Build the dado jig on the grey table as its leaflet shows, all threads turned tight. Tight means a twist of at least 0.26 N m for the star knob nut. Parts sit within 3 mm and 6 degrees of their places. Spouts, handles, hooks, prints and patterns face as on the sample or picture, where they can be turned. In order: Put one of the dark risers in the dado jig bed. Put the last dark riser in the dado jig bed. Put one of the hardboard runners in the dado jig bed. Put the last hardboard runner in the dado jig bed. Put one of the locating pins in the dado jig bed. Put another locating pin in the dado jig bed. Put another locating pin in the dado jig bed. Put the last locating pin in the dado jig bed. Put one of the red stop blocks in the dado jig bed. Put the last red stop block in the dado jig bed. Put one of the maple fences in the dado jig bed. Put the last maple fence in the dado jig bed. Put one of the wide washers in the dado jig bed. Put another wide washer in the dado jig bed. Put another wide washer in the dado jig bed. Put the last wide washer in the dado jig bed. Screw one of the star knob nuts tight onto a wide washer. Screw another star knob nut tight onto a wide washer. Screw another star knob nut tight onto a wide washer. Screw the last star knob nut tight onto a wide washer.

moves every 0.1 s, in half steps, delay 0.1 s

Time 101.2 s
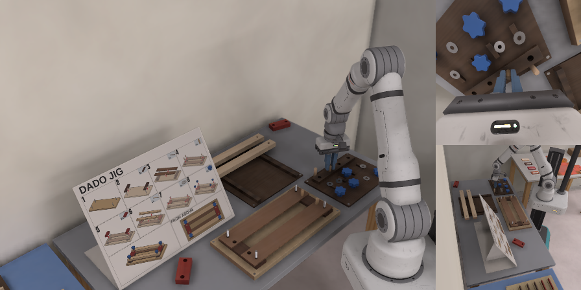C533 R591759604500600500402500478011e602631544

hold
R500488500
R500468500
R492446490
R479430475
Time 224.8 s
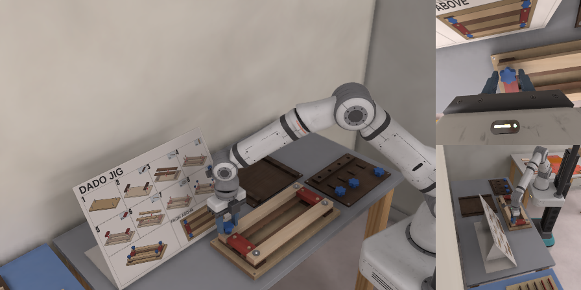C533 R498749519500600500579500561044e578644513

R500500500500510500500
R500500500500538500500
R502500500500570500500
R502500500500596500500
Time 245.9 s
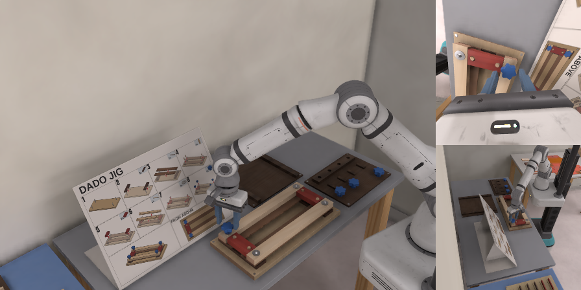C533 R499744519500600500410500544046e579643513

R578462544500474500500
R590480550500472500500
R594492552500470500500
R596496555500470498500
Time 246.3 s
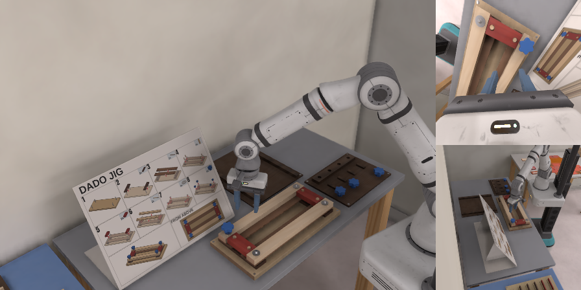C533 R515738528500600500403500526046e592632516

R596498555502472498500
R594500554502472500500
R594500552500470500500
R596498553500470498500
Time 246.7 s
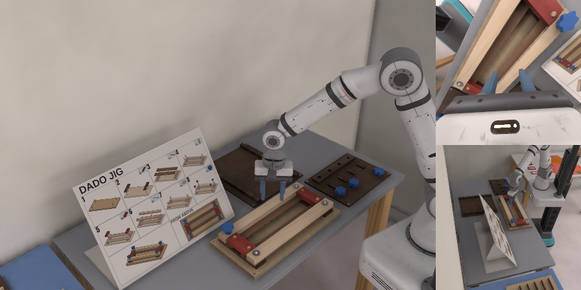C533 R533738538500600500400500507046e606624520

R596498553500470498500
R596500555500470498500
R596500555502472498500
R594500554502472500500
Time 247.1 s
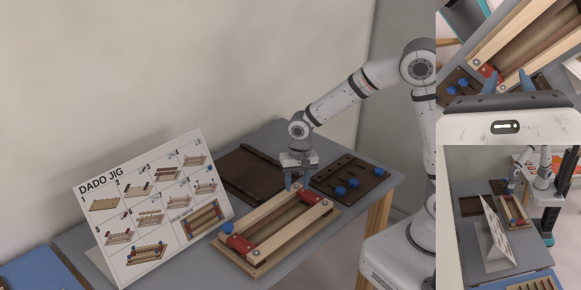C533 R556738551500600499402500483046e618619522

R594500552500470500500
R594502554500470498500
R594506554502470498500
R592516552502470498500
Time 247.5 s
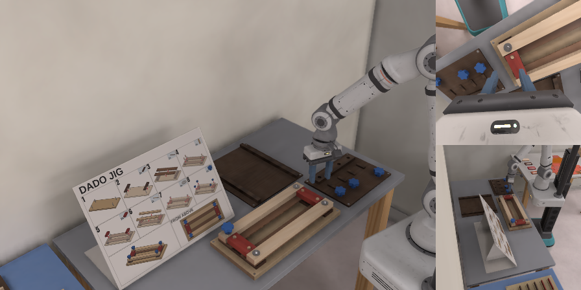C533 R575738562500600500408500462046e629617523

R588534548502472498500
R576550544500474498500
R551558530500480498500
R525556517500486500500
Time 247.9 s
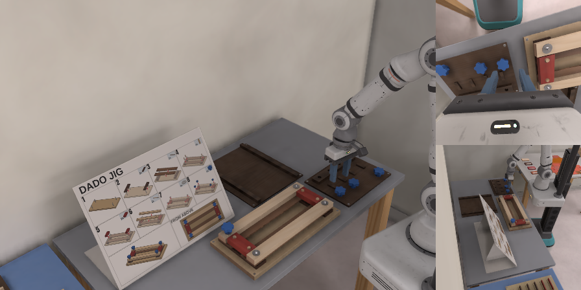C533 R593746572500600499417500444046e633616526

R508534506502492500500
R502512500
hold
hold
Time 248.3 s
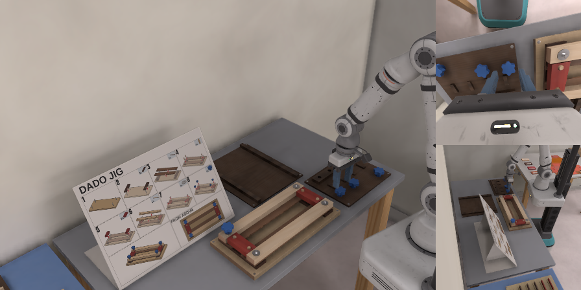C533 R595752573500600500420500440046e630618532

R498500502
hold
hold
R498500502
hold
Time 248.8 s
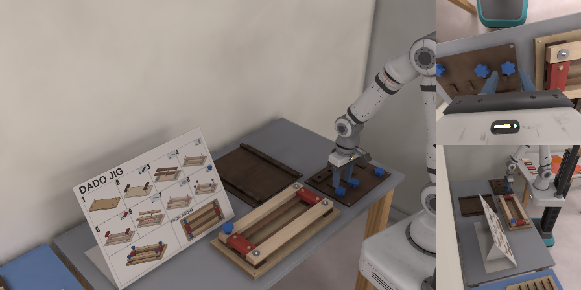C533 R595752573500600500420500440046e630618532

hold
hold
R502522498
R502544496
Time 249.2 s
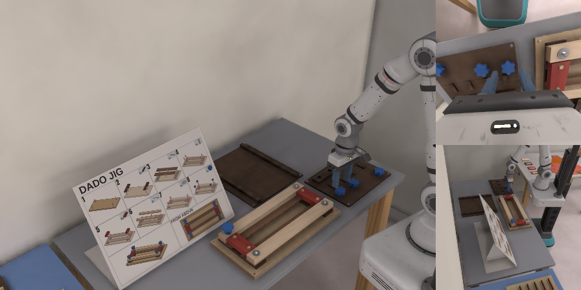C533 R594752573500600500420500440046e630618532

R502548498
R500538500
R500522498
R500508498
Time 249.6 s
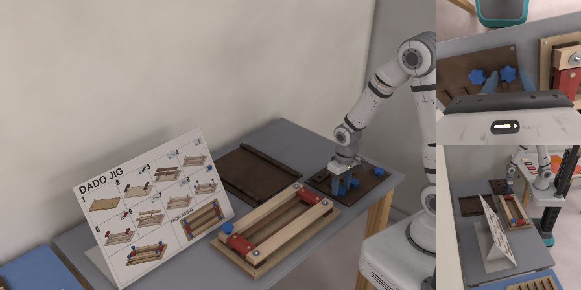C533 R595761573500600500420500440046e624622538

hold
hold
hold
hold
R500498500498500500460
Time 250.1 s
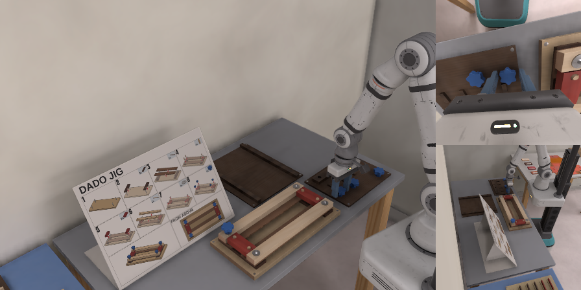C533 R595762573500600500420500440046e623622539

R500500500498500500460
R500500500500500500460
hold
hold
